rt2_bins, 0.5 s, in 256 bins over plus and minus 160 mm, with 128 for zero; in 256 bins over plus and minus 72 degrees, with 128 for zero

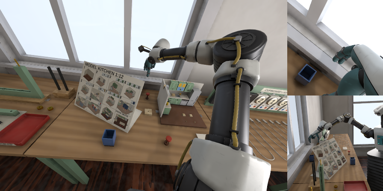R 571 -572 221, 9 3 -100, 80 -59 6, 77, tips 15 1 124, 24 90 125, 6 95 125, -10 40 66, -22 39 59. Base. Head -45 30. Camera 145 -69 503, 51 -61 -60, -70 -71 13

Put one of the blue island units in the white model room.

0 151 140 66 132 117 119 169 128 142 128 128 111 128 128 112 128 128 128 128 128 128 128 128 128 128 128 128
